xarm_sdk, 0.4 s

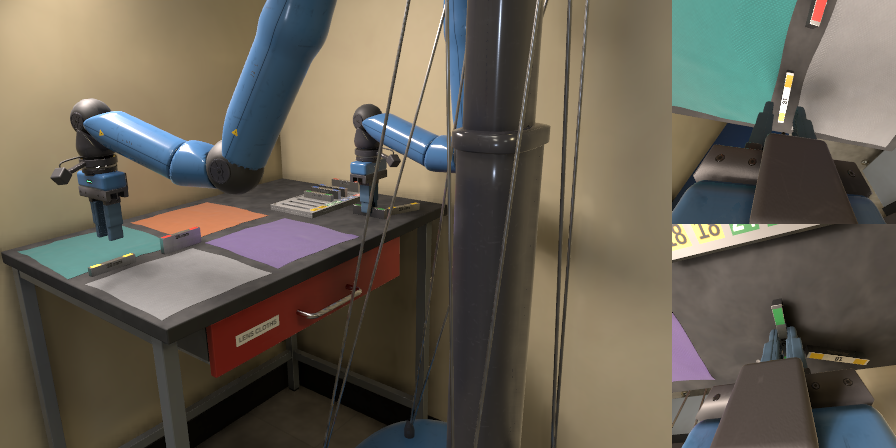R 333 -248 823, 0 0 -100, 1 -100 0, 12. L 538 346 877, 0 0 -100, -100 -5 0, 30. Base. Camera -507 885 1210, 62 -73 -29, -77 -64 -3
right.set_servo_cartesian([333.0, -247.7, 823.2, -180.0, 0.2, 0.6])
right.set_gripper_position(105)
left.set_servo_cartesian([537.9, 345.9, 876.8, -180.0, -0.2, -87.4])
left.set_gripper_position(274)
base.move(0.0, 0.0, 0.0)

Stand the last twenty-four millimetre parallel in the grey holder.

right.set_servo_cartesian([333.9, -247.6, 833.4, -180.0, 0.2, 0.6])
right.set_gripper_position(0)
left.set_servo_cartesian([538.1, 345.9, 876.7, -180.0, -0.2, -87.4])
